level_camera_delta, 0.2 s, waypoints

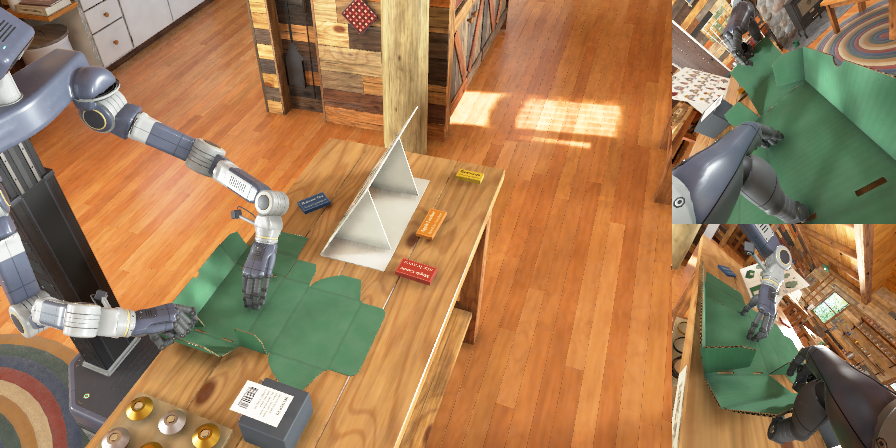R -450 1079 862, 36 93 3, 83 -34 44, 28, tips 16 17 107, 16 75 108, 6 44 74, -10 40 65, -22 39 60. L -304 1155 1067, 1 100 -5, 39 4 92, 96, tips 15 9 123, 21 -106 124, 3 -106 125, -13 -107 122, -28 -104 102. Base. Camera 1169, -6 66 75, 100 9 0

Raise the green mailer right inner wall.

R525485530482496510498t500502499i500500500m500500500r500500502l501500501 L497519503502499502500t508499500m499496500
